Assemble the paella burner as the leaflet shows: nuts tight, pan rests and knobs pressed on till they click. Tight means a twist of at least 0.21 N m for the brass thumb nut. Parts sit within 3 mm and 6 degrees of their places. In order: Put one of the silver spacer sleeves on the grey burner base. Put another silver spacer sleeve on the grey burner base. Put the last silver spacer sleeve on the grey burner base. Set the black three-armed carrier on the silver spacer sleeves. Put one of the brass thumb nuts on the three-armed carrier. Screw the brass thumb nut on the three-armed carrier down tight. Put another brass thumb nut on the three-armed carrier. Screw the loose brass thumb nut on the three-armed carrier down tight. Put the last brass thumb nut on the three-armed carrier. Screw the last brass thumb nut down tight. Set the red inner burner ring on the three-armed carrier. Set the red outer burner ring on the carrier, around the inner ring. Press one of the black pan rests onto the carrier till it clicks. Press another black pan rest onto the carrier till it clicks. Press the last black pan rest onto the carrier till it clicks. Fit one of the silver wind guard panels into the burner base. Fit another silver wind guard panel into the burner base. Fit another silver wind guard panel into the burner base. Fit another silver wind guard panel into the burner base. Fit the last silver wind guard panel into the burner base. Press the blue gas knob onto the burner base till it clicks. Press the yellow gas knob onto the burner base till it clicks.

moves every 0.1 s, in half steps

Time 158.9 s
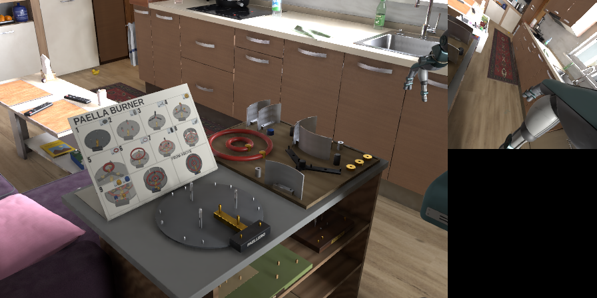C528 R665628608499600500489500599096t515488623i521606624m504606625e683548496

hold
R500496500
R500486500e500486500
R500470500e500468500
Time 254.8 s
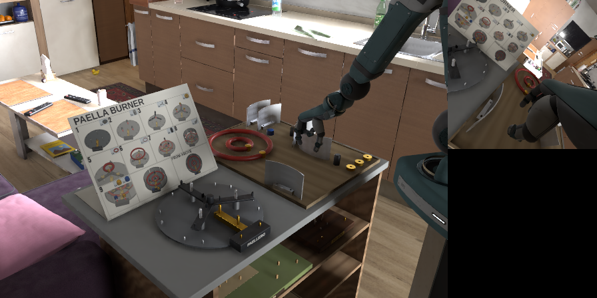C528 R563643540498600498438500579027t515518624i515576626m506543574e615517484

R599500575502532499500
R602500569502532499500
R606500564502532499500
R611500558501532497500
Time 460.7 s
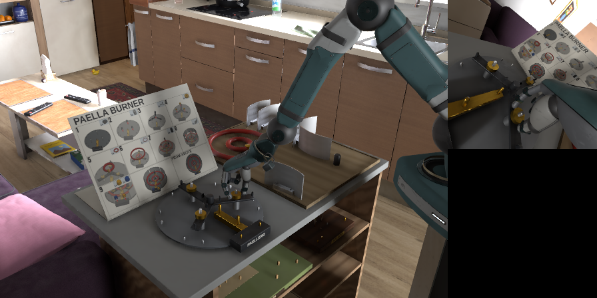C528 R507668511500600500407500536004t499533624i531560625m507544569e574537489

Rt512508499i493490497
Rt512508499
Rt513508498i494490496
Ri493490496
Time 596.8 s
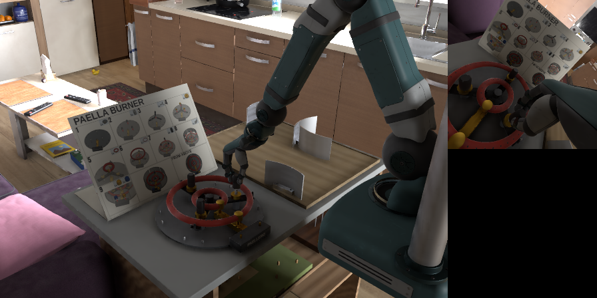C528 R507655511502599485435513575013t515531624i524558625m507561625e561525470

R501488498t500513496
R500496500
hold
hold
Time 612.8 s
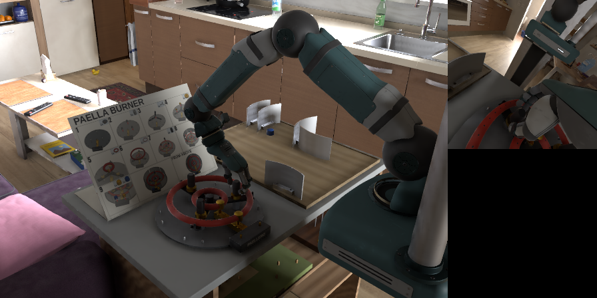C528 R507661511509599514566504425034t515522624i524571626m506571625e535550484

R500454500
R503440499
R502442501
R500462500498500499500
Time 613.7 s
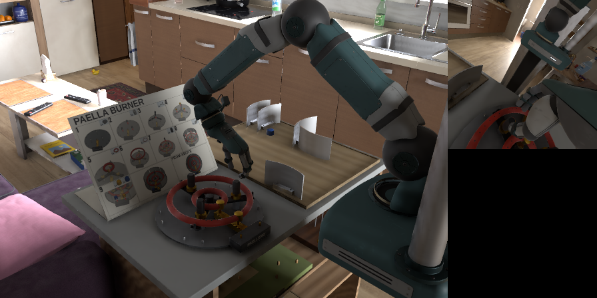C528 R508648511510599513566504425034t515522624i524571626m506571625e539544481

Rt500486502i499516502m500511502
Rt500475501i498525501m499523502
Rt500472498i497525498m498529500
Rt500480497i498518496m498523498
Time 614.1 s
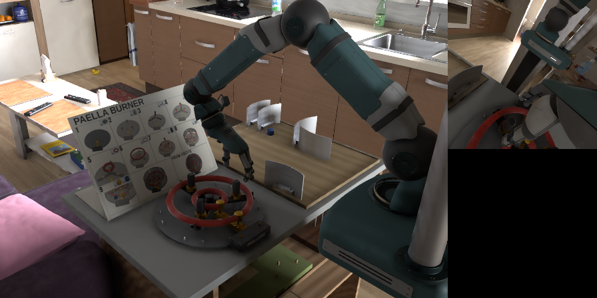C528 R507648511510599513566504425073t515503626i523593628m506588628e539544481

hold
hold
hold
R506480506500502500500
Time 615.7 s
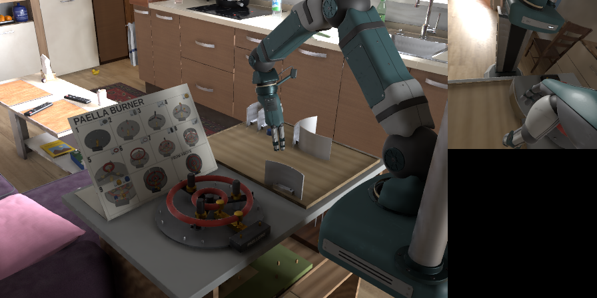C528 R542642552522591535495537407071t515504625i521590626m504591625e564538495

R562500577524546504500t500508500i500491500m500490500
R562500577522546503500t500503500i500498500m500499500
R561500578522544503500t500508500i500494500m500498500
R563500580521542504500t500507500i500496500m500495500
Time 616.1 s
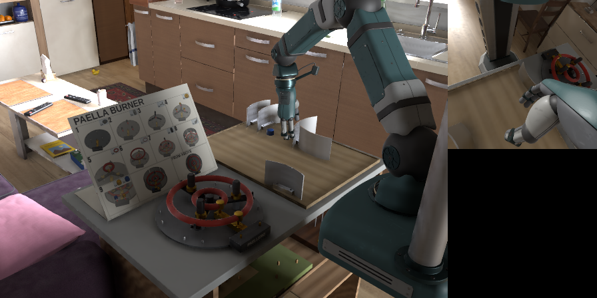C528 R556642569533585540465551421059t515510625i521584626m505585625e571540500

R562502577519538503500t500510500i500490500m500489500
R559502575517536504500t500502500i500497500m500498500
R555502570513530502500t501508499i500493499m500497499
R548504562511524502500t500503500i500495500m500495500
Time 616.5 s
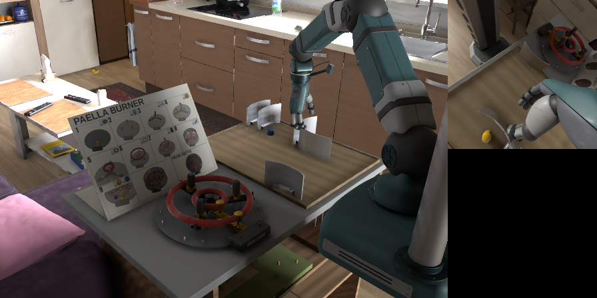C528 R569642585542581540446558439044t515518625i521576625m505578625e577544506

R542508552509520501500t500504500m500495500
R527520535506514502500m500496500
R514528519504506501500t500505499i500496499m500499499
R506522506t500501500i500499500m500498500
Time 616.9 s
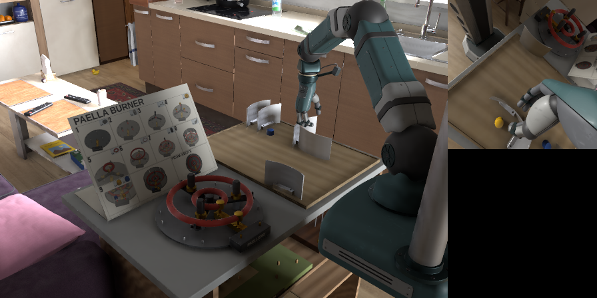C528 R576646593546580539439560448034t515523624i521571625m505572625e580550511

Rt500499500i500501500
hold
Ri500501500
R500504500
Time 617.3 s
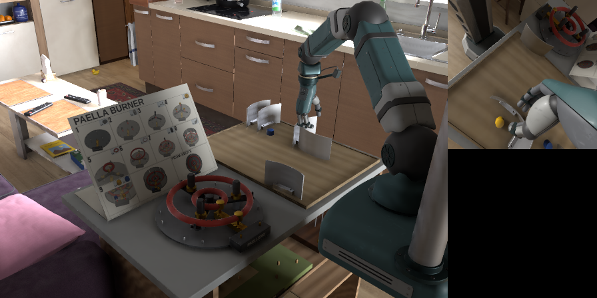C528 R576647593546580539439560448034t515522624i521572625m505571625e580550511

R500522500
R500540500
R500552500
R500556500
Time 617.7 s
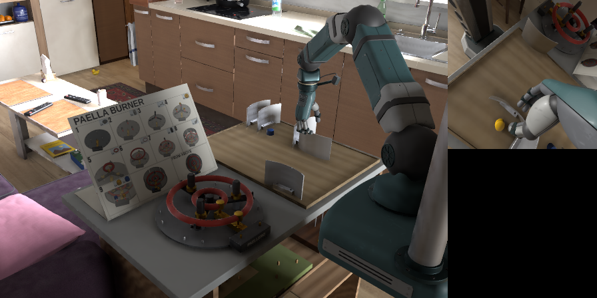C528 R576654593546580539439560448035t515522624i521572625m505571625e580553513

R500550500502500501500
R500542500
R500532500
R500526500
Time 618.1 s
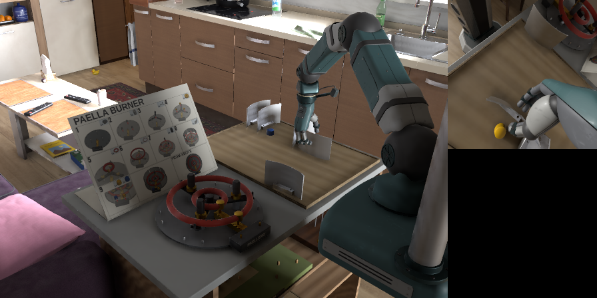C528 R576664593546580539439560448035t515522624i521572625m505571625e579557516

R500514500
R498504499500500500500
hold
hold
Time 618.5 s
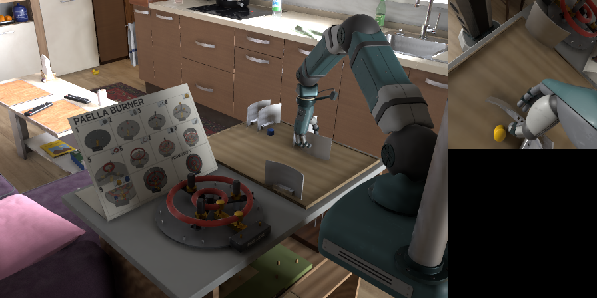C528 R576665593546580539439560448035t515522624i521572625m505571625e579558516

Rt500505500i500495500m499495500
hold
Rt500505500i500495500m500495500
Rt500504500i500495500m500495500
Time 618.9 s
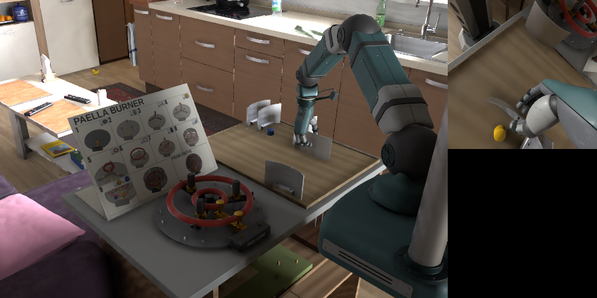C528 R576665593546580539439560448024t515527624i521566625m504566625e579558516

Rt500504500i500495500m500495500
Rt500504500i500495500m500495500
Rt500504500i500494500m500495500
Rt500504500i500494500m500495500
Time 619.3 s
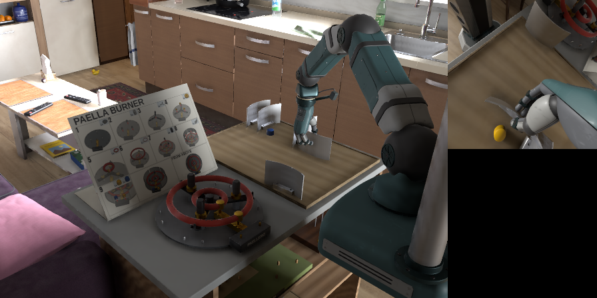C528 R576665593546580539439560448013t516532624i521560626m504559625e579558516

Rt500505500i500494500m500495500
Rt500505500m500494500
Rt500505498i500496498m500498498
Rt501511496i499493496m500497497
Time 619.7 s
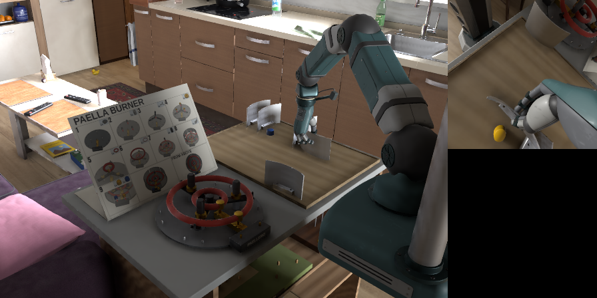C528 R576665593546580539439560448005t516535624i521556625m504556625e579558516

Rt501515494i499490495m501496497
R502500501t501511496i499492497
Rm500496499
hold
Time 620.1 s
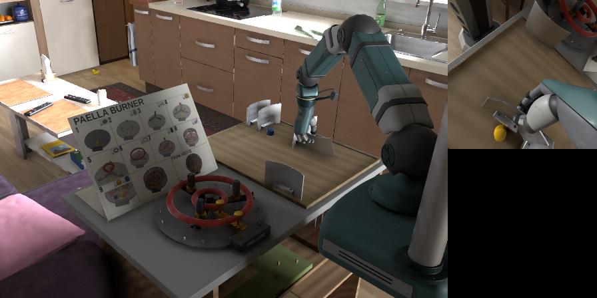C528 R576665593546580539439560448000t516539622i520553624m504554624e579558516

Rm500496498
Ri500492497
hold
hold
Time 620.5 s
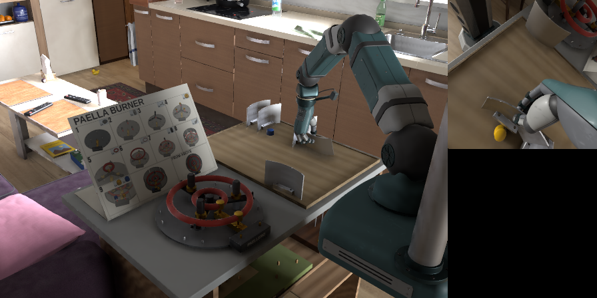C528 R576665593546580539439560448000t516539623i521553624m504554624e579558516

R498498499
hold
R500498500
hold
hold
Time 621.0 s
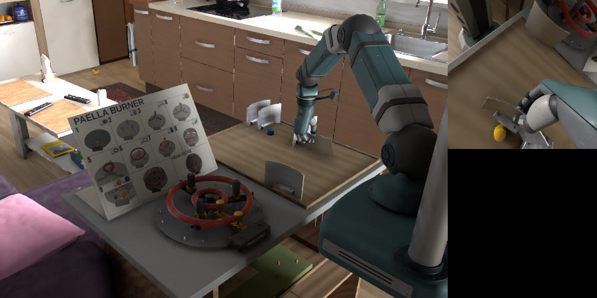C528 R576665593546580539439560448000t516539623i521553624m504554624e579558516

R494490494500498500500
R489476491
R489460491500498500500
R493448493
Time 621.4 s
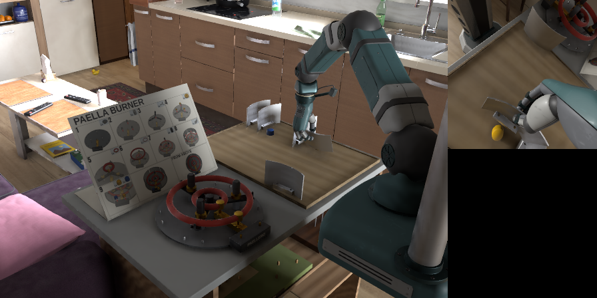C528 R574661592545580540440560448000t516539623i521553624m504554624e579555514

R494440494
R496438495
R498436499
R498434499
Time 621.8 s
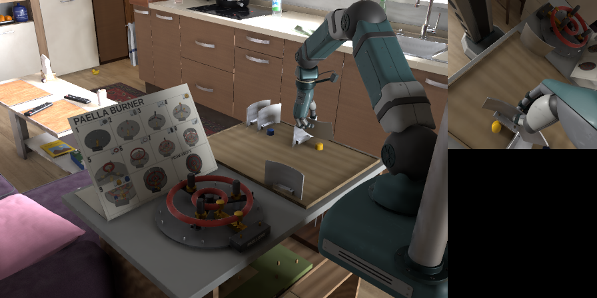C528 R574648591545580540440560448000t516539623i521553624m504554624e579549510

R487428491
R469426477
R442446457
R422472444
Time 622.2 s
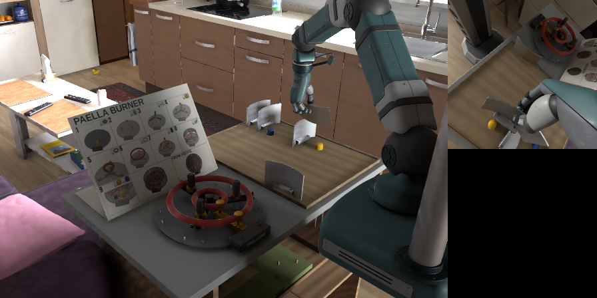C528 R567634586545580540440560448000t516539623i521553624m504554624e577541503

R410490436502502501500
R408498437502504501500
R407500434500506500500
R407500434500508500500
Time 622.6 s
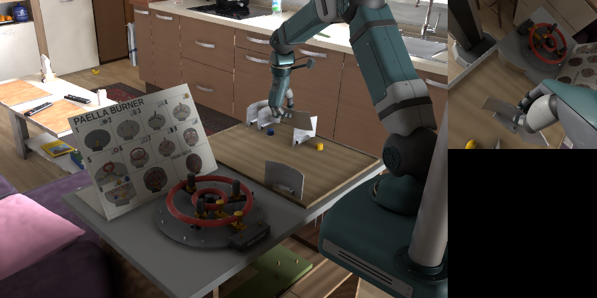C528 R548633573546580540438561450000t516539623i521553624m504554624e570536495

R409500435500510500500
R409500435502512501500
R408500437502512501500t500509497i500494498m500496498
R408500437502512501500
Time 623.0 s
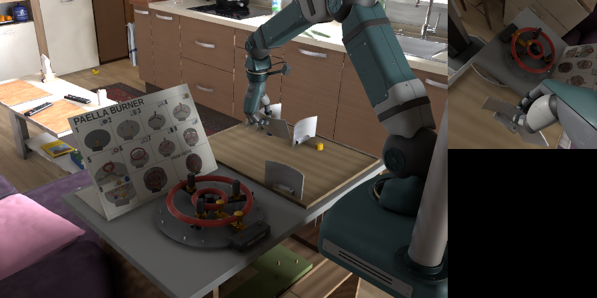C528 R529633559548580537434560455000t516539623i521553624m504554624e563534489

R409500435499514502500
R409500435499516502500
R408500437501516503500
R408500437501516503500
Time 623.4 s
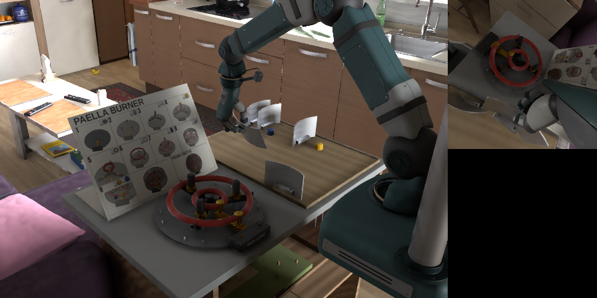C528 R510633546551580531429560463000t516539623i522553624m504553624e555535484

R406500436501518503500
R409500435499518502500
R408500437499518502500
R408500437501518503500
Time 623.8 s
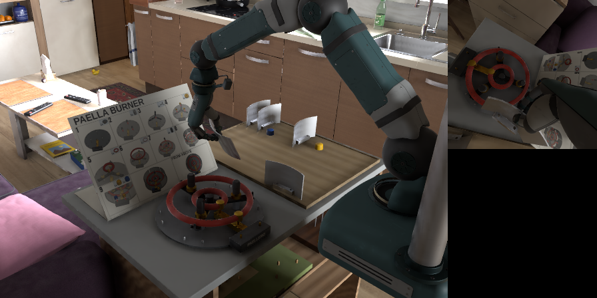C528 R491633532554581524424559472000t516539623i522553624m504553624e546538480

R408500437501516503500
R409498435501516503500
R408500437499516502500
R408500437499514502500
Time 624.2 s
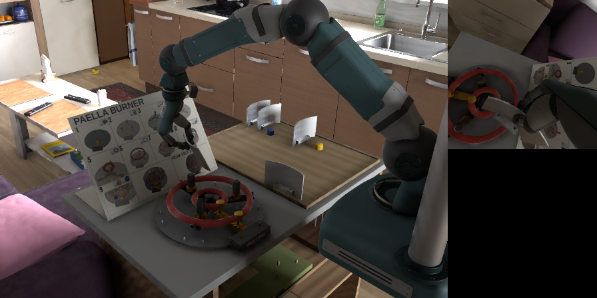C528 R471633518555582517420557481000t516539623i522553624m504553623e536543476

R408500437501512503500
R409500435501512503500
R410506436499512502500
R415516439499510502500
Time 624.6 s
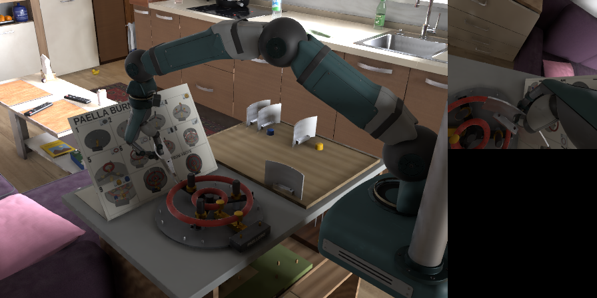C528 R452634504555582512418556488000t516539623i522553624m504553623e525554471

R433538453499508502500
R456560469499508502500
R478570486501506503500
R493568496501504503500
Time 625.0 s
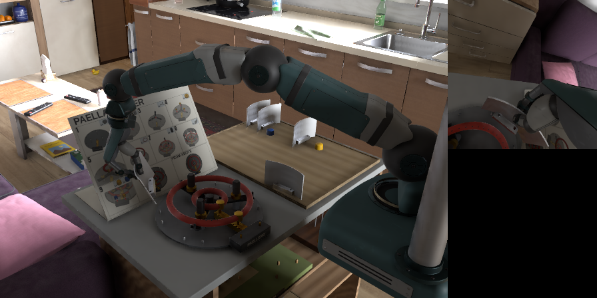C528 R441645497555583508417556492000t516539623i522553624m504553623e518566469

R500556500
R502544501
R500524500
R500508500
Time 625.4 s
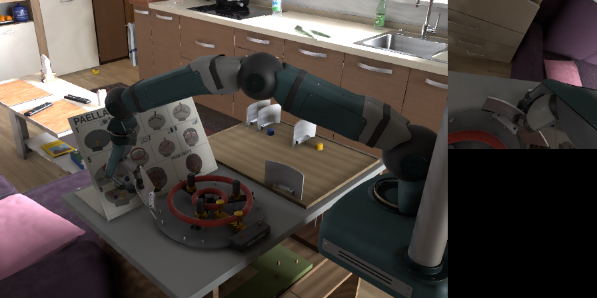C528 R441654497555583508417556493000t516539623i522553624m504553623e516569470

hold
Ri499493497m501495498
R502500501
R506514499497494493500
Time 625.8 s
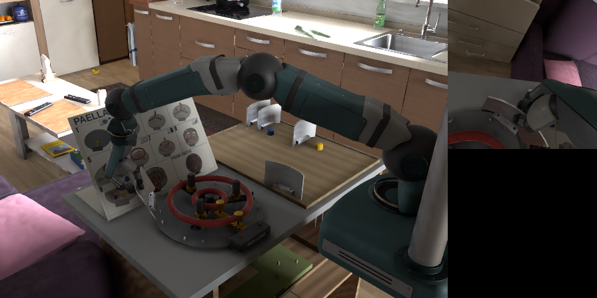C528 R441654497555583508417555493000t516539623i521552624m505553623e516569470

R507528497496488488500
R509538497495486485500
R511536498496490488500
R513526499497494493500
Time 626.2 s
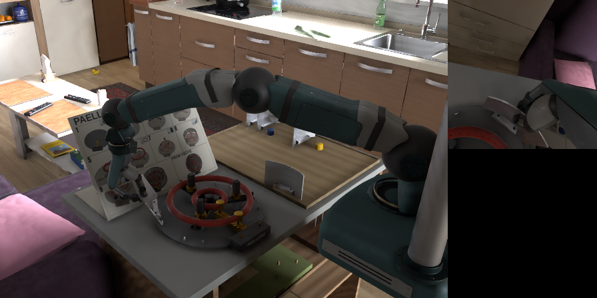C528 R443661496561578510423562485000t516539623i521552624m505553623e514578470

R511516502499498497500
R508508503
hold
hold
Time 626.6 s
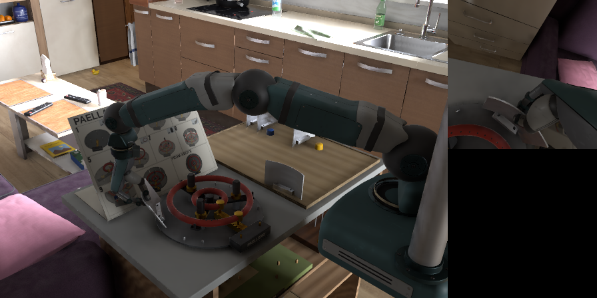C528 R445663497562578511424563484000t516539623i521552624m505553623e514578471

hold
R501500498501500503500
R501500498502498504500
hold
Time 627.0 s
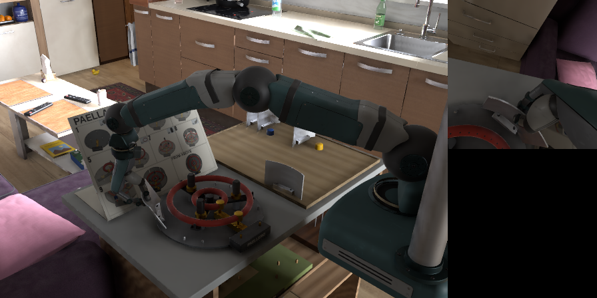C528 R445664497561579512423562483000t516539623i521552624m505553623e514576471

R501498498
hold
hold
hold
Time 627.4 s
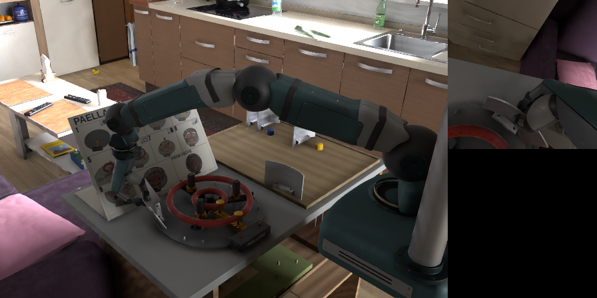C528 R445664496560579512423562483000t516539623i521552624m505553623e514576470

R500502500500500500500
R500506500
R500508500
R502508501
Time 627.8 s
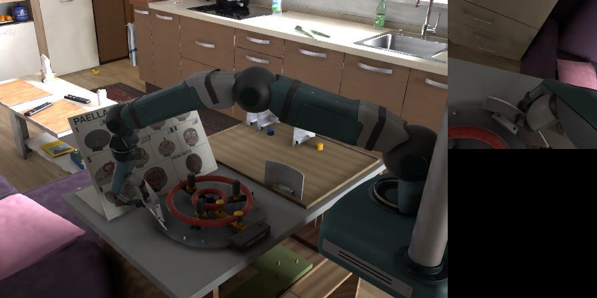C528 R445665496561579512423562483000t516539623i521552624m505553623e514576471

R502506501
R502506501t501510497
R504502501
R509500501
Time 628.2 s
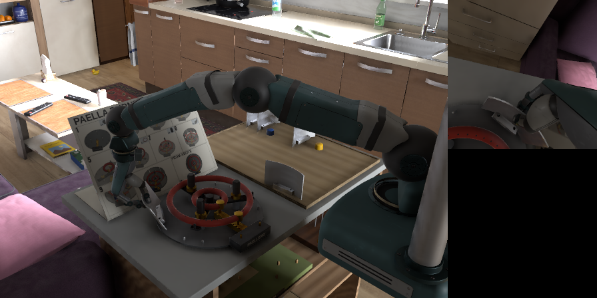C528 R445665497560579512423561483000t516539623i521552624m505552623e514577471

R513498502
R515498503500502500500
R515500503
R515500503
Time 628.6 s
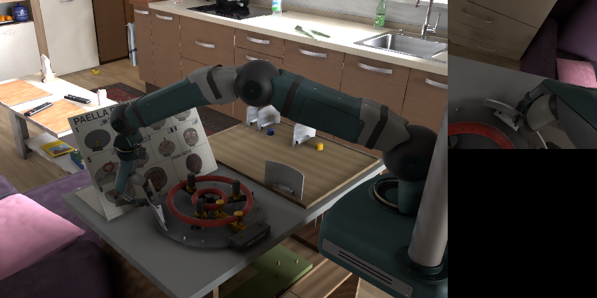C528 R447665497560579511422561484000t515538624i521552624m505552623e515573471

R516500501t502512496i499495498
R516502501
R517502504499502497500
hold
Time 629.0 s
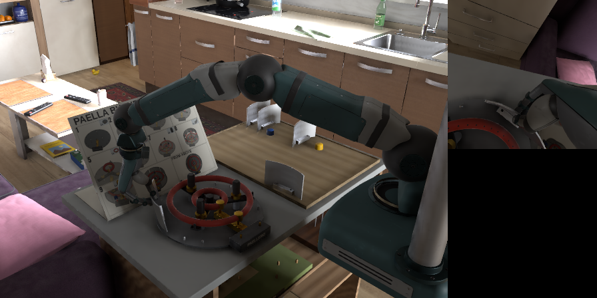C528 R449664498560579511422561484001t516537624i521552624m505554624e516570471

R511502502
hold
hold
R500498500500500500500
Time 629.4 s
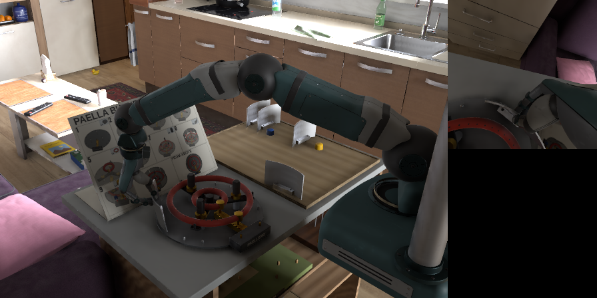C528 R450664498560579511422561485001t516537624i521553624m505555624e517570471

hold
hold
hold
R500498500500500500500
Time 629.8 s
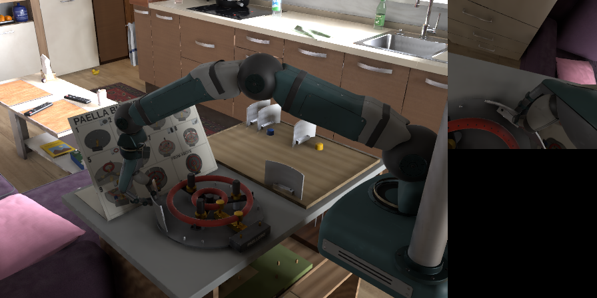C528 R449664498559580511422561485001t516538624i521553624m505554624e517570471

hold
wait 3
R502500501t501507498i500497499m500496498
Rt500501500i500499500m500499500
Rt500498500i500502500m500502500
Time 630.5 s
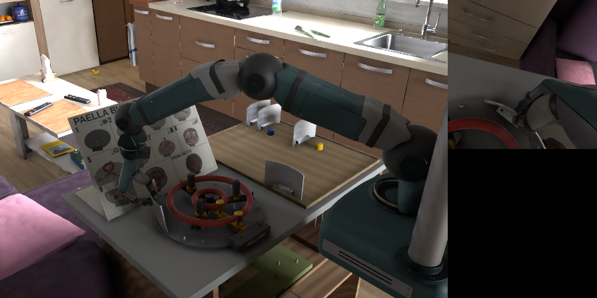C528 R449664498559580512422560485003t515536624i521553625m505554624e517570471

Rt500496500i500504500m500504500
Rt500491500i500511500m500511500
Rt500488500i500515501m500512501
Rt500492500i500511501
